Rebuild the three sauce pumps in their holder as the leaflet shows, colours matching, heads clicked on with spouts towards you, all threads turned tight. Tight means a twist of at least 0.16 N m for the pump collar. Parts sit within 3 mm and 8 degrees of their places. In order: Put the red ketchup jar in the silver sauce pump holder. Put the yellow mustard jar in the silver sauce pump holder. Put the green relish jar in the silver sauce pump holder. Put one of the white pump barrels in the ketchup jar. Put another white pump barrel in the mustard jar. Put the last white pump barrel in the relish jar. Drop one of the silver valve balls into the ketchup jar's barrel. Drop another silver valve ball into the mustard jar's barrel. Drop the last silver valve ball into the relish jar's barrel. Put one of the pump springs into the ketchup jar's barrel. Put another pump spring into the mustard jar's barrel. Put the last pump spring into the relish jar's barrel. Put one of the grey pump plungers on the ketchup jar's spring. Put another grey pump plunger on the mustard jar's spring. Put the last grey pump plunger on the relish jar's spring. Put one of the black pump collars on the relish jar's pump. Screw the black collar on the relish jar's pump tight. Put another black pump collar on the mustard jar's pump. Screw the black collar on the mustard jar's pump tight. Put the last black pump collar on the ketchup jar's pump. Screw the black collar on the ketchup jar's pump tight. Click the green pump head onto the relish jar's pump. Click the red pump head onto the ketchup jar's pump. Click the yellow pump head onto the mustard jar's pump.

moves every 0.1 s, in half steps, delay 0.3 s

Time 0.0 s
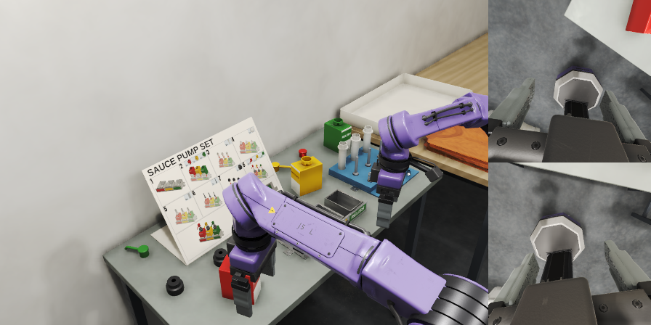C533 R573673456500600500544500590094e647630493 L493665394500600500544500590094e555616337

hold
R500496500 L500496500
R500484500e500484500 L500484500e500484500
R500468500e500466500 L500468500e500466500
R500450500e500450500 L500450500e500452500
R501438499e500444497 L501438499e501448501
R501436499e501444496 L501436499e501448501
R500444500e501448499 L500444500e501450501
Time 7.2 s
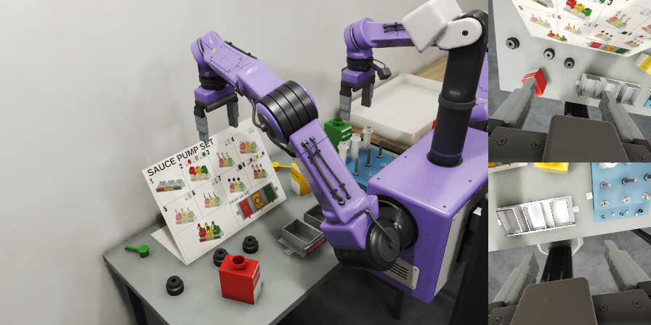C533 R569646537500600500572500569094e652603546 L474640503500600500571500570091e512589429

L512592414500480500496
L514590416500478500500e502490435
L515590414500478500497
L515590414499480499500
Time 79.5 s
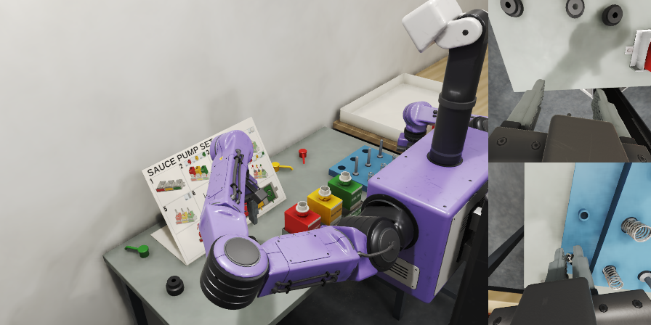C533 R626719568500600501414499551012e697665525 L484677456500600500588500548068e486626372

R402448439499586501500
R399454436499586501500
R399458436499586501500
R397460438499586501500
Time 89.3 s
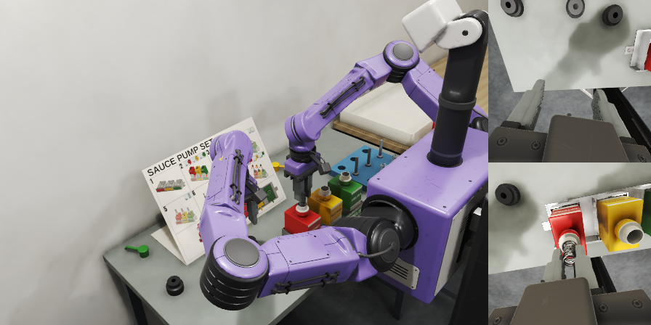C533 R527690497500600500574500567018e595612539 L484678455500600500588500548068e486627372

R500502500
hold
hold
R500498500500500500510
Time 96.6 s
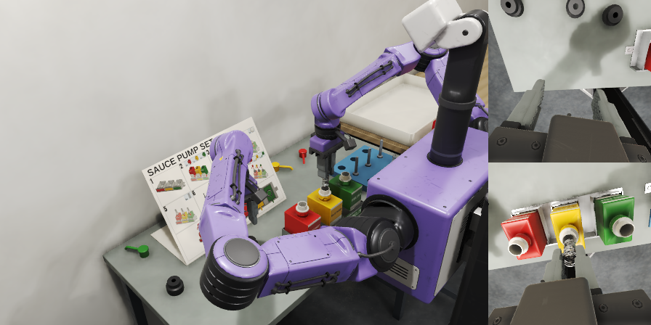C533 R546683513500600500574500567018e619609550 L484678456500600500588500548068e486627372

R500528500
R501532501
R500534500
R500534500e492518509
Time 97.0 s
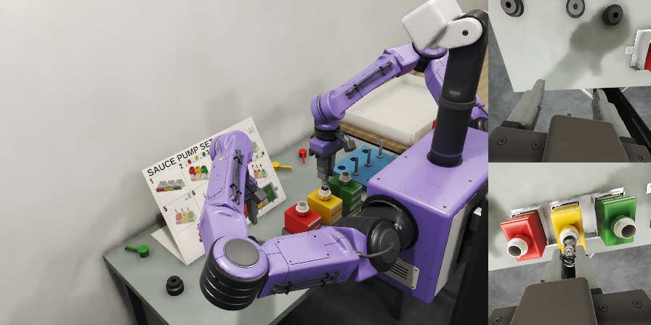C533 R545686513500600500574500567018e618610550 L484678455500600500588500548068e486627372

R500532500
R500528500
R500520500
hold
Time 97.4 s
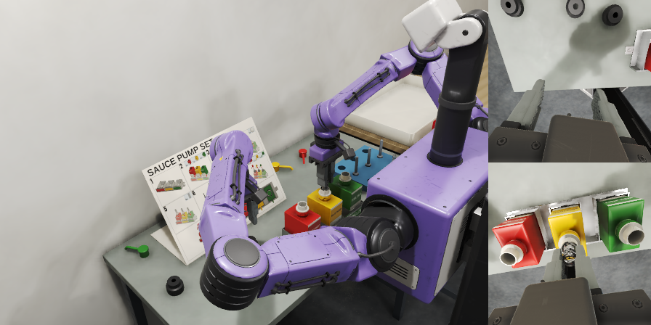C533 R545692513500600500574500567018e616613551 L484678455500600500588500548068e486627372

R500502500
hold
hold
R501500501500500500510
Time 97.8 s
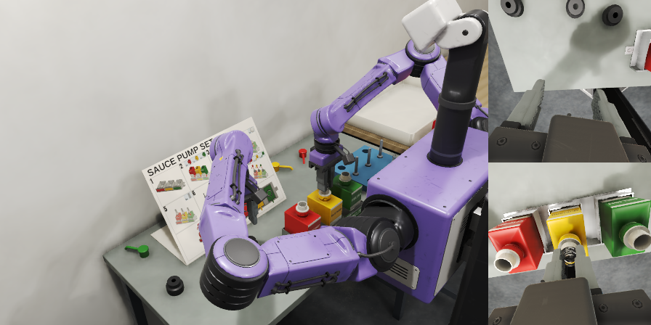C533 R545694513500600500574500567018e615613552 L484678455500600500588500548068e486627372

R500500500500500500509
hold
hold
R504488504
R513466512
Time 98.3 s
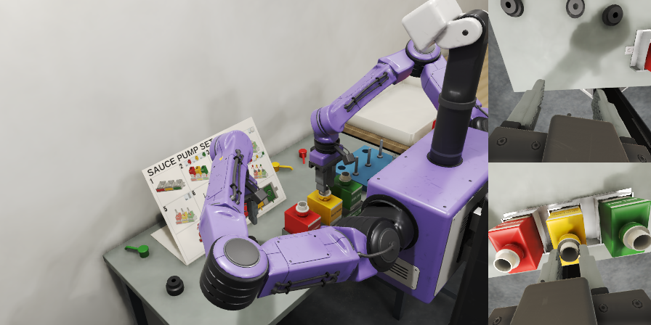C533 R545694513500600500574500567027e615613552 L484678455500600500588500548068e486627372

R531454531e554490508
R558458555e583502518
R578478575500500500504e608518527
R588496584e618530525
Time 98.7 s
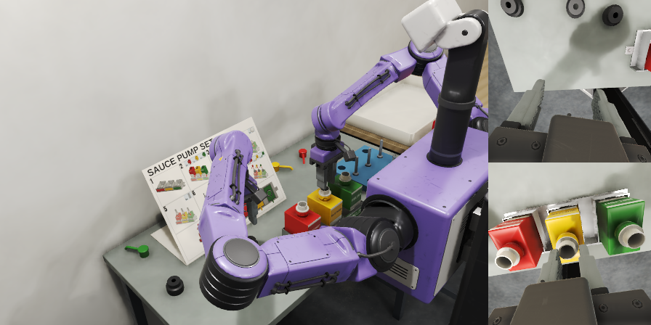C533 R546691515500600500574500567027e617612552 L484678455500600500588500548068e486627372

R590512586e617542519
R590520586e614550511
R588524584e615558503
R588528584e610564497
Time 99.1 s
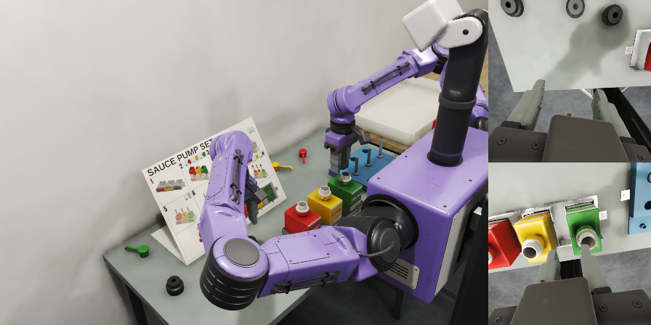C533 R562687529499600500574501567031e640616556 L484678456500600500588500548068e486626372

R588530584e607570488
R590530586
R590532586
R588532584
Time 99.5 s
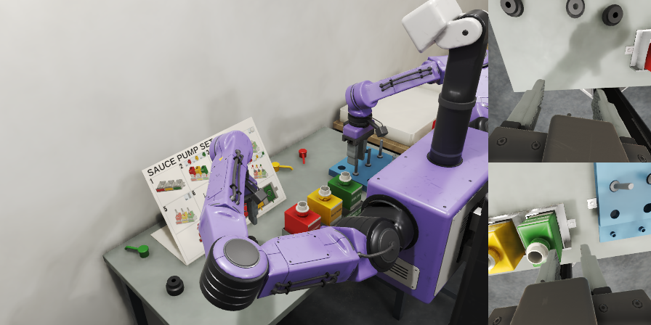C533 R577692544499600500574501567031e660628556 L484677455500600500588500548068e486626372

R588534584501500499505
R588534584
R588538584
R585542584
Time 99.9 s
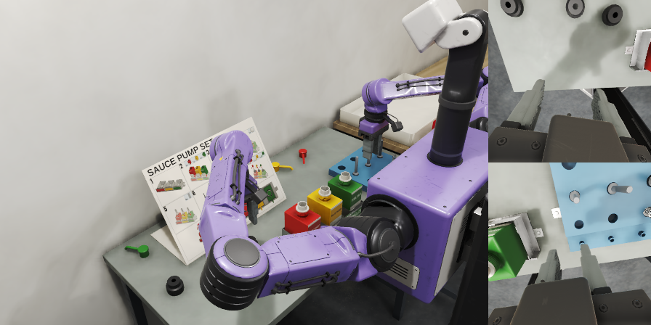C533 R591697557499600500574501567033e673638552 L484678455500600500588500548068e486627372

R585546582
R584550580
R576550571
R561544557
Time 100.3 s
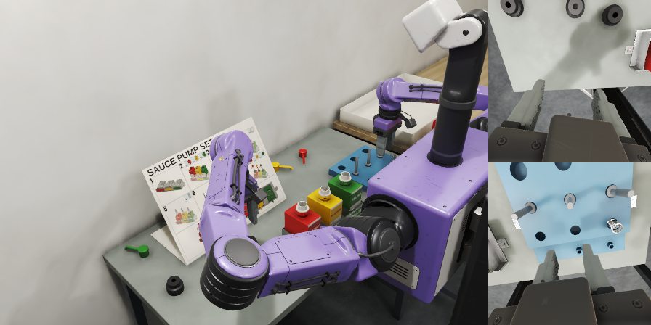C533 R606703572499600500574501567036e685650544 L484677456500600500588500548068e486627372

R539530537
R520516520
hold
hold
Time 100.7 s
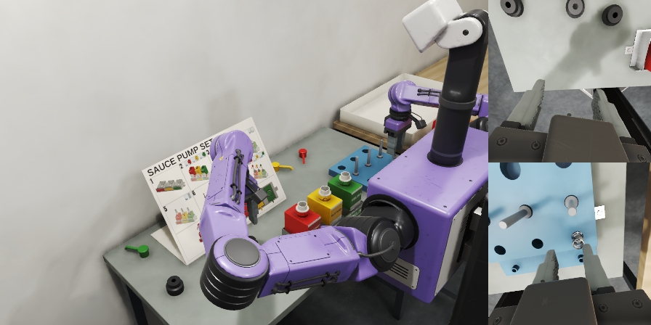C533 R619712584499600500574501567036e690658538 L484677456500600500588500548068e486627372

hold
hold
R500520500
R500538500
R500544500
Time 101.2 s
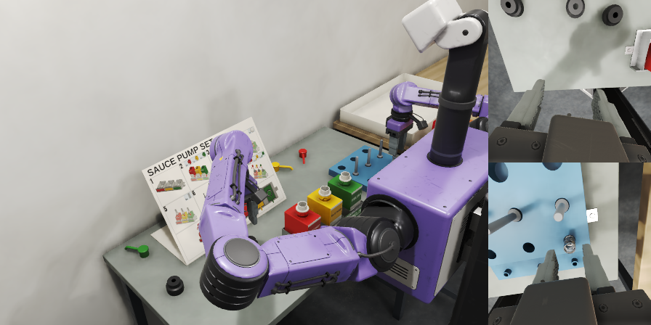C533 R620713585500600500574500567036e690658538 L484678456500600500588500548068e486626372

R500536500
hold
R500508500
hold
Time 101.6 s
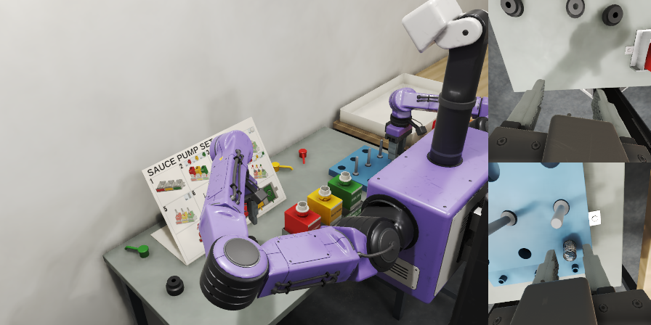C533 R620719585500600500574500567036e689658538 L484678456500600500588500548068e486626372

R500500500500500500479
hold
hold
hold
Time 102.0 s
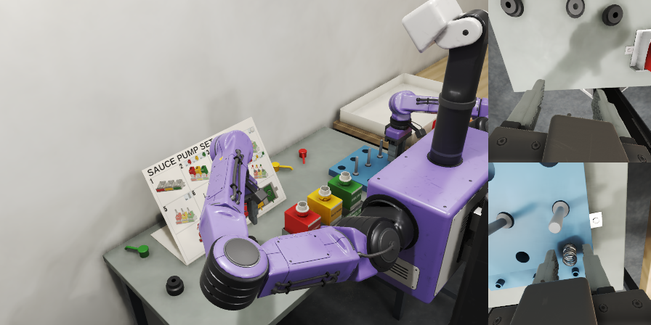C533 R620720585500600500574500567031e689658538 L484678455500600500588500548068e486626372

R500496500
R500472500500500500495
R496444496
R476422479
R454414456
